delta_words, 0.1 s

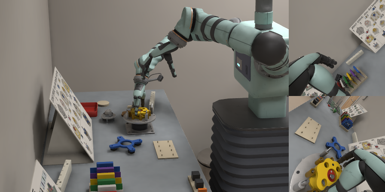R -19 765 1949, 0 100 -1, -34 -1 -94, 50, tips 13 -4 105, 13 79 106, 5 38 53. L 48 455 1463, 0 100 0, 99 0 11, 81, tips 13 10 103, 18 -89 104, 3 -90 105. Base. Camera 859, 0 34 94, 100 0 0

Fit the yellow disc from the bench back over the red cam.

R down 6 tipaway 0 close 15t499507502i499492501m500500500 L right 0 B500500500
